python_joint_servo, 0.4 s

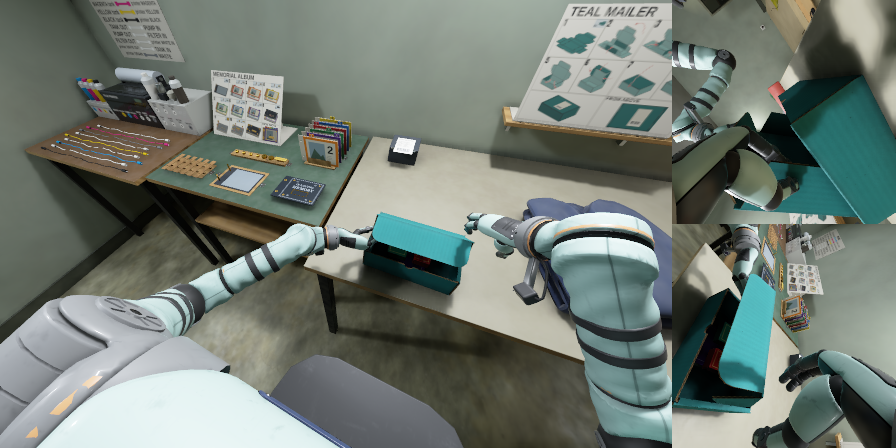R joints 37 25 -18 125 68 -114 22, 480 -118 1014, 39 -18 -90, 56 82 8, 55, tips 12 5 104, 18 73 105, 3 73 105. L joints 15 37 -26 103 114 -28 -142, 503 116 912, 93 -32 -19, 31 95 -10, 0, tips 12 -33 102, 17 -42 105, 3 -45 103. Torso joints 276. Base. Head 25 45. Camera 112 33 1400, 57 30 -76, 42 -91 -4
right.servo_j([0.649, 0.434, -0.307, 2.181, 1.186, -1.983, 0.381])
right.gripper.move(0.055)
right.move_thumb(0.012, 0.005, 0.104)
right.move_index(0.018, 0.073, 0.105)
right.move_middle(0.003, 0.073, 0.105)
left.servo_j([0.266, 0.654, -0.459, 1.804, 1.992, -0.487, -2.471])
left.gripper.move(0.000)
left.move_thumb(0.012, -0.033, 0.102)
left.move_index(0.017, -0.042, 0.105)
left.move_middle(0.003, -0.045, 0.103)
torso.move(0.276)
base.move(0.000, 0.000, 0.000)
head.move(0.434, 0.784)

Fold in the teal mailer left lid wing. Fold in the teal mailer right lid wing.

right.servo_j([0.813, 0.221, -0.443, 2.002, 1.122, -2.188, 0.858])
right.move_thumb(0.013, 0.005, 0.104)
left.servo_j([0.269, 0.654, -0.463, 1.799, 1.992, -0.489, -2.468])
left.gripper.move(0.001)
left.move_thumb(0.012, -0.031, 0.102)
left.move_index(0.018, -0.044, 0.105)
left.move_middle(0.003, -0.048, 0.103)
